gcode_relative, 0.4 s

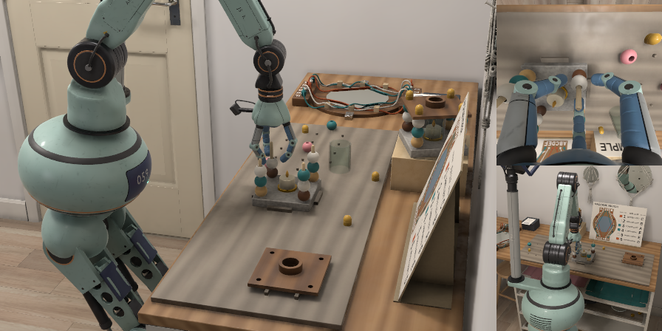R 390 48 873, 0 0 -100, 51 86 0, 43, tips 0 -29 146, 26 14 146, -26 14 147. Base. Camera 832 -1617 1640, -26 87 -42, 96 27 -3

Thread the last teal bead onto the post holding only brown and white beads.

G91 G1 X8.0 Y35.7 Z65.3 A0.0 B-0.3 C3.2 S43.4
